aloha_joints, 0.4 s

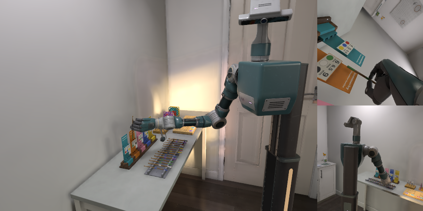R joints 9 27 -14 96 -26 -2 -35, 657 -225 225, 92 -40 8, 39 92 8, 0, tips 18 36 106, 19 53 108, 7 44 70, -10 41 62, -21 39 57. Torso joints 793. Base. Camera 523 851 625, -3 -96 -26, -100 4 -5
[0.148, 0.473, -0.241, 1.676, -0.454, -0.029, -0.609, 0.00, 0.018, 0.036, 0.106, 0.019, 0.053, 0.108, 0.007, 0.044, 0.070, -0.010, 0.041, 0.062, -0.021, 0.039, 0.057, 0.793, 0.000, 0.000, 0.000]

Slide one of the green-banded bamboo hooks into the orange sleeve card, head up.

[0.193, 0.494, -0.277, 1.622, -0.451, -0.041, -0.608, 0.00, 0.017, 0.038, 0.106, 0.019, 0.052, 0.107, 0.006, 0.044, 0.070, -0.010, 0.041, 0.062, -0.021, 0.039, 0.057, 0.793, 0.000, 0.000, 0.000]
